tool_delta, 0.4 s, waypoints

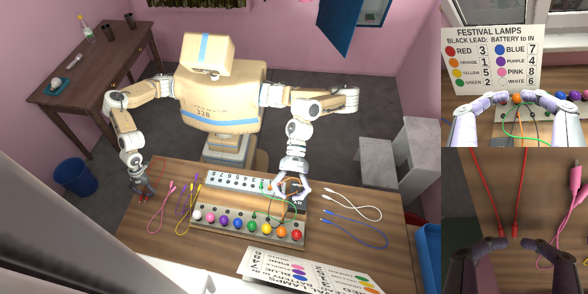R -441 1015 524, -7 98 -20, 95 0 -31, 18, tips 0 -18 130, 0 17 130. L 144 808 374, -21 55 -81, -97 0 25, 17, tips 0 17 130, 0 -16 130. Base. Camera 1048, -8 80 60, 99 10 0

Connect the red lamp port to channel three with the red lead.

R507511527501500504501t500500500i500500500 L500500500500500500501t500500500i500500500 B500500500
